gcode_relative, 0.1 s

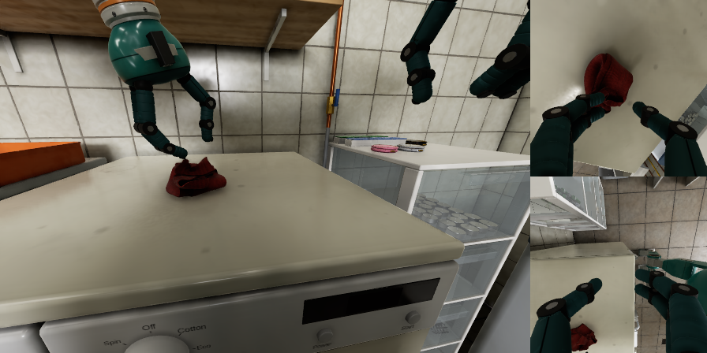R 351 -239 154, 0 0 -100, -100 1 0, 45, tips 0 -32 146, 12 31 147, -12 30 146. L 498 52 87, 22 -26 -94, 58 -74 34, 38, tips 0 28 145, 12 -27 147, -12 -27 146. Base. Head -10 18. Camera 190 -16 120, 94 -16 -31, -17 -99 0

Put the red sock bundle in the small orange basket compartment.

T1 G91 G1 X0.0 Y0.0 Z0.0 A0.0 B0.0 C0.0 S45.0
T2 G91 G1 X3.3 Y0.1 Z2.0 A1.9 B1.4 C-3.0 S38.4
